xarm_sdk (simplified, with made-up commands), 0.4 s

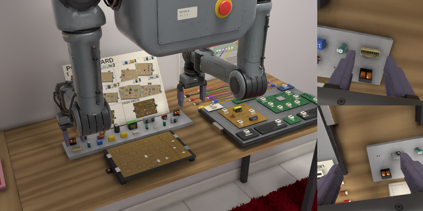R 376 -264 106, 0 0 -100, 0 100 0, 94. L 406 233 48, 0 0 -100, 0 100 0, 48. Base. Camera -787 451 840, 79 -38 -49, -45 -89 -2
right.set_servo_cartesian([376.1, -263.9, 105.7, 179.8, 0.1, -179.9])
right.set_gripper_position(850)
left.set_servo_cartesian([405.9, 233.0, 48.0, 180.0, -0.2, -180.0])
left.set_gripper_position(435)
base.move(0.0, 0.0, 0.0)

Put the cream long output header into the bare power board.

right.set_servo_cartesian([331.7, -317.7, 92.6, 180.0, 0.0, -180.0])
left.set_servo_cartesian([404.4, 233.4, 44.4, 179.9, -0.1, -180.0])
base.move(-0.2, 0.0, 0.0)
